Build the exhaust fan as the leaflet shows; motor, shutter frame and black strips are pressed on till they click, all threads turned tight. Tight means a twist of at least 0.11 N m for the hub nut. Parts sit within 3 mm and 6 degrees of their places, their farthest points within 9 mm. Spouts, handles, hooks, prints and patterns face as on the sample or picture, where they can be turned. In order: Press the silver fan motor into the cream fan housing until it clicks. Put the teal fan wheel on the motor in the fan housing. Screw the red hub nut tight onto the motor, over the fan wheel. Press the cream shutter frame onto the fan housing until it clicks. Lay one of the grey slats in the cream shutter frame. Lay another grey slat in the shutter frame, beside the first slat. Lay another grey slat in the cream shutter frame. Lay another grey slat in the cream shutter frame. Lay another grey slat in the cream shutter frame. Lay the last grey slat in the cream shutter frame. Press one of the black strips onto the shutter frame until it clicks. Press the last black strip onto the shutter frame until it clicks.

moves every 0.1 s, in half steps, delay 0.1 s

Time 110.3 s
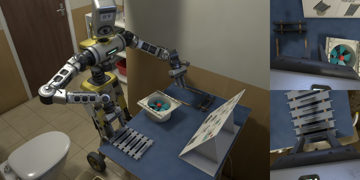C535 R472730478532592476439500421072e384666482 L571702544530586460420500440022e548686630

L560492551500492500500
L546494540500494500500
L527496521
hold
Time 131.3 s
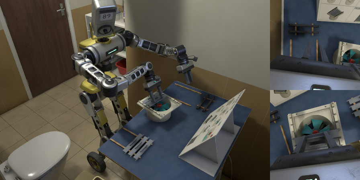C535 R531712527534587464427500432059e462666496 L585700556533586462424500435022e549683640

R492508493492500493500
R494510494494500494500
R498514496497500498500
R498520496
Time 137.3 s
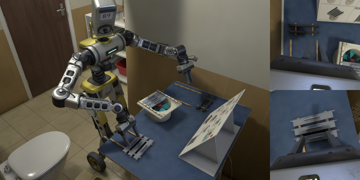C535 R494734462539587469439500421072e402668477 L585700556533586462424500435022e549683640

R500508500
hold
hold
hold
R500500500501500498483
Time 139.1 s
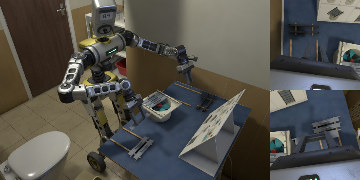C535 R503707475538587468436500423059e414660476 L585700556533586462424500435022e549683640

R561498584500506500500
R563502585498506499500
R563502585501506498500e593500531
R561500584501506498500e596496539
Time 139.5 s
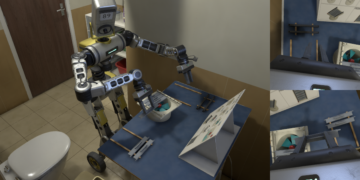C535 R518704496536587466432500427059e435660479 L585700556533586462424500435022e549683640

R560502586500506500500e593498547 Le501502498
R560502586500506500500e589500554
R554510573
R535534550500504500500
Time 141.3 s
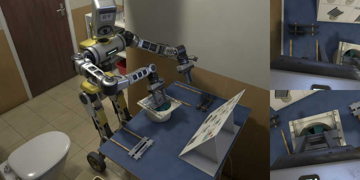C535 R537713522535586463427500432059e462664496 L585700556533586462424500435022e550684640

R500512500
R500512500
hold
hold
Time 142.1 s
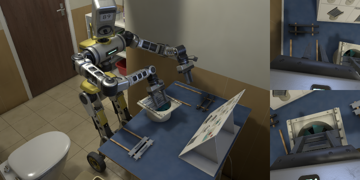C535 R536716522535586463427500432072e462665496 L585700556533586462424500435022e550684640

R501496498
R497474493
R490454485
R477458458500498500500
R461476430500496500500
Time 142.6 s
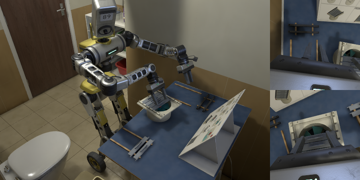C535 R536710520535586463427500432072e461663494 L585700556533586462424500435022e550684640

R453488415500494500500
R452494413500494500500
R454496414502494501500
R452498413502494501500
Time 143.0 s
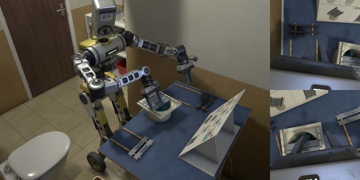C535 R526707503537586464430500429072e446661484 L585700556533586462424500435022e550684640

R451498414500494500500
R451498414499494502500e422490478
R453504415499494502500
R453514415500494500500
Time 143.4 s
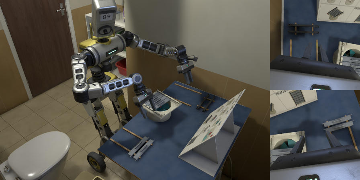C535 R516706484538586467433500425072e428660477 L585700556533586462424500435022e550684640

R457532420500494500500
R460550427500494500500
R467568438
R471576447500498500500
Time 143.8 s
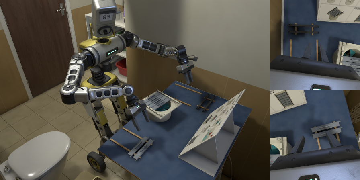C535 R506713467539586469437500422072e413662476 L585700556533586462424500435022e550684640

R478570459500498500500
R482556468500498500500
R489534484
R496516495
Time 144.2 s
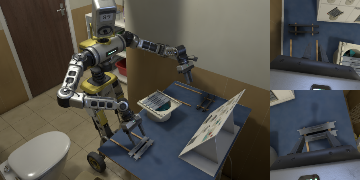C535 R501728457540587469439500421072e408667476 L585700556533586462424500435022e550684640

hold
R502502501
hold
hold
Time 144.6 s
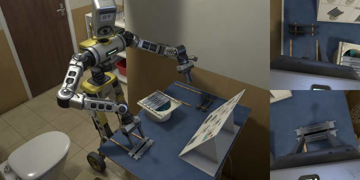C535 R501730457540587469439500421072e408668477 L585700556533586462424500435022e550684640

hold
R500516500500498500500e507498500
R500532500
R501530498
R500520500
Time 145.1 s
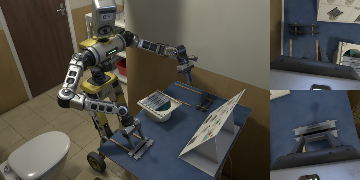C535 R501734457540587470439500421072e409668477 L585700556533586462424500435022e550684640

R502508501
hold
R500500500
hold
R500500500500500500483
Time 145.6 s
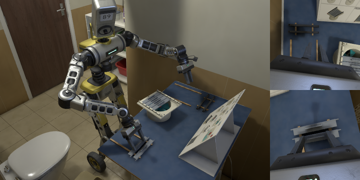C535 R501736457540587470439500421072e409669477 L585700556533586462424500435022e550684640

R500500500
hold
hold
R500496500
R502470501
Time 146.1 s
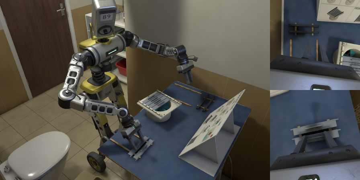C535 R501736457540587470439500421059e409669477 L585700556533586462424500435022e550684640

R504442505
R510420518
R519410530500502500500
R529408541500504500500
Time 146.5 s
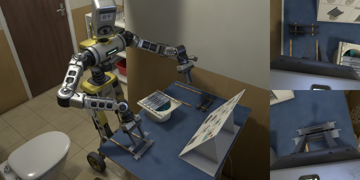C535 R502725458540587470439500421059e409666476 L585700556533586462424500435022e550684640

R536418552499504502500
R545438565499504502500e558474500
R550458575500506500500e570482505
R555480583500506500500e578488510
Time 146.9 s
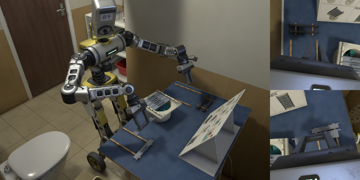C535 R510707469539587468437499422059e417660476 L585700556533586462424500435022e550684640

R558494586500506500500
R558500586500506500500
R558502586501506498500
R558502586501506498500
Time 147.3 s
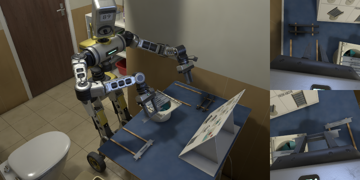C535 R522704488537587466433499426059e435659479 L585700556533586462424500435022e550684640

R558502586500506500500
R558502586500506500500
R555506583500506500500
R542524563501506498500
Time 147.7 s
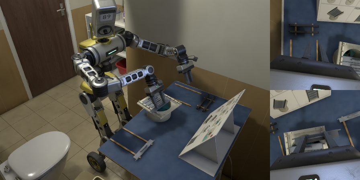C535 R535705507535587465430500429059e454660489 L585700556533586462424500435022e550684640

R526538539501504498500
R513532517
R504518505500500500500
hold
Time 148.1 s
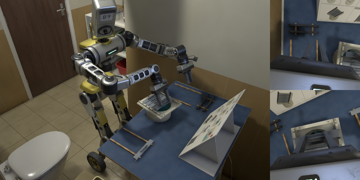C535 R541711517535587464427500431059e463663496 L585700556533586462424500435022e550684640

R498502499
hold
hold
hold
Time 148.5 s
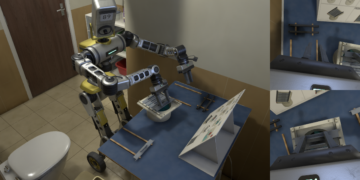C535 R541712517535587464427500431059e463663496 L585700556533586462424500435022e550684640

R501506498
R501510498
R500512500
R500510500498502499500
R500510500
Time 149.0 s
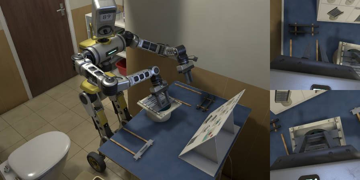C535 R541714517535587464427500431059e463664496 L585700556533586462424500435022e550684640

R500510500500500500500
R500508500
hold
hold
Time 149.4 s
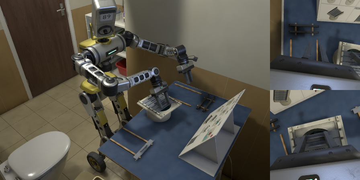C535 R541715517535586463427500432059e463665496 L585700556533586462424500435022e550684640

R500502500500500500513
hold
hold
hold
R498488496
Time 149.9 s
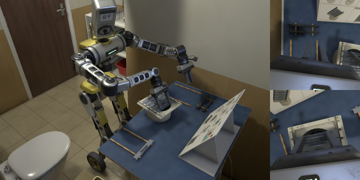C535 R541716517535586463427500432072e463665496 L585700556533586462424500435022e550684640

R496464491
R485454470500498500500e478468478
R470464442500496500500
R460480420502494501500
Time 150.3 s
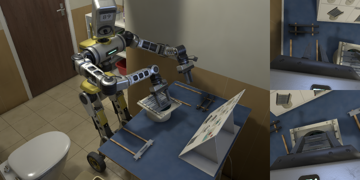C535 R540710514535586463427500431072e461661494 L585700556533586462424500435022e550684640

R457492413502494501500
R457496413500494500500
R455496412500494500500
R455496412500494500500
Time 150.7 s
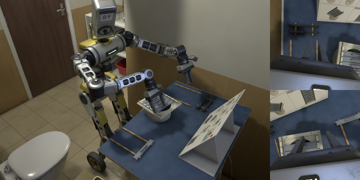C535 R531707496536586465430500428072e445660484 L585700556533586462424500435022e550684640

R456496415500494500500
R456500415500494500500
R455508412499494502500
R458524416499494502500e443500489
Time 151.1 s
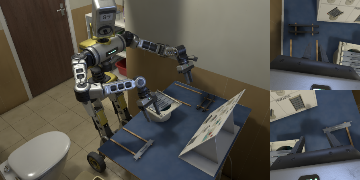C535 R521706476538586467434500425072e430660478 L585700556533586462424500435022e550684640

R462542423500494500500
R468560434
R471574443500496500500
R476574455
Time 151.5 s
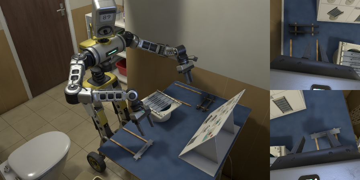C535 R512715459539587469437500422072e419663476 L585700556533586462424500435022e550684640

R480564464500498500500
R488546477
R495524490
R498508499
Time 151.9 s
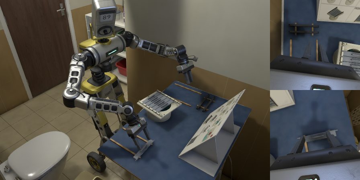C535 R508728451539587470439500421072e416668476 L585700556533586462424500435022e550684639

R500504500
hold
hold
hold
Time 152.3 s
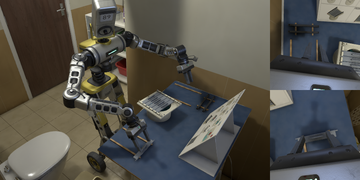C535 R508730451539587469439500421072e416668477 L585700556533586462424500435022e550684639

hold
hold
R501498503
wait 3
R500516500500498500500
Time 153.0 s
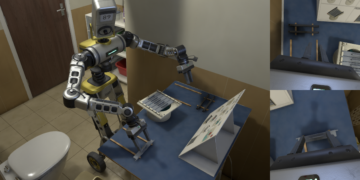C535 R508730451539587469439500421072e416668477 L585700556533586462424500435022e550684639

R500532500
R500532500
R500520500
hold
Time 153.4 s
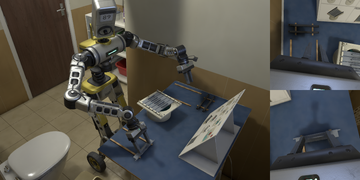C535 R508734451540587470439500420072e416670477 L585700556533586462424500435022e550684639

hold
hold
R500500500500500500483
hold
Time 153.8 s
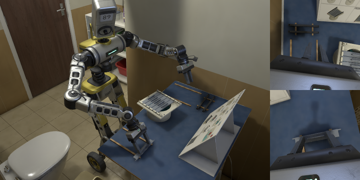C535 R508736451540587470439500420071e417671477 L585700556533586462424500435022e550684639

hold
hold
R500484500
R502456501
R507430511
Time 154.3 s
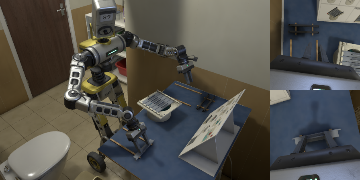C535 R508735451539587470439500420059e416670477 L585700556533586462424500435022e550684639

R516414524500502500500
R523410535500504500500e515464498
R529412545e529462499
R536426557500504500500
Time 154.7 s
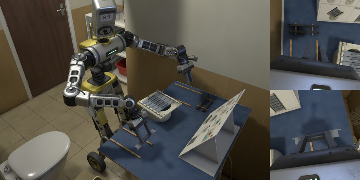C535 R511717456539587469438500421059e417664476 L585700556533586462424500435022e550684640

R544448571500506500500
R550468579500506500500
R553488586500506500500
R556498585500506500500
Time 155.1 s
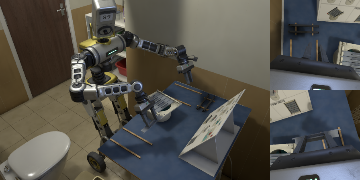C535 R520705471538587468435500424059e428659477 L585700556533586462424500435022e550684640

R555502587500506500500
R555502587500506500500
R555502587500506500500e581492540
R555502587500506500500
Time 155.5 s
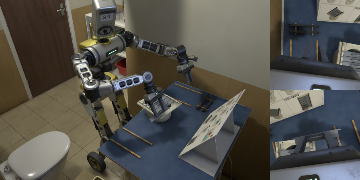C535 R532704490537587466432500427059e445659483 L585700556533586462424500435022e550684639

R555502587501506498500
R546516575500506500500
R530534551500504500500
R517536526
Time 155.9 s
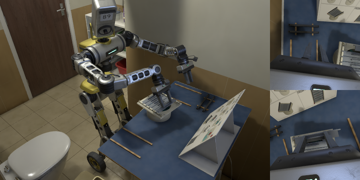C535 R544706508535587464428500430059e461659494 L585700556533586462424500435022e550684640

R506522509501502498500
R501510503
hold
R500502500
